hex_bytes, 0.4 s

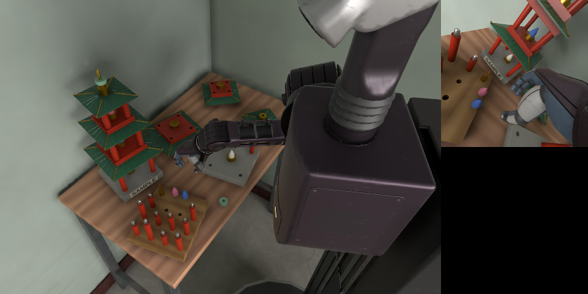R -100 785 639, 0 100 1, -86 0 52, 39, tips 12 14 104, 20 66 105, 6 65 105, -9 34 55, -18 33 50. Base. Camera 1703, 0 74 68, 100 0 0

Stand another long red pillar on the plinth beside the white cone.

C579A670F80B8054B8827800800800800800800800800800800800800800800800800800800
